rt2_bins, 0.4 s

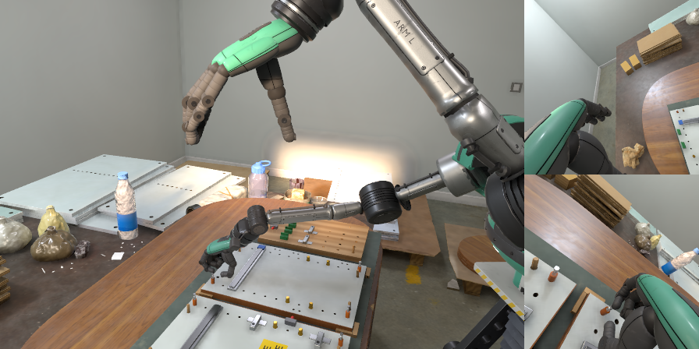R 664 -339 234, 4 0 -100, 92 -39 4, 8, tips 17 29 106, 19 62 103, 7 43 74, -10 40 66, -21 40 59. L 593 144 769, 0 0 -100, -100 0 0, 96, tips 15 12 123, 21 -106 124, 4 -106 125, -13 -107 122, -28 -104 102. Base. Camera 591 630 884, -5 -94 -33, -100 4 2

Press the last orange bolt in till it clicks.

0 128 128 128 128 128 128 224 128 128 128 127 131 130 128 128 128 128 128 128 128 128 128 128 128 128 128 128 128 0 128 128 128 128 128 128 128 128 128 128 128 128 128 128 128 128 128 128
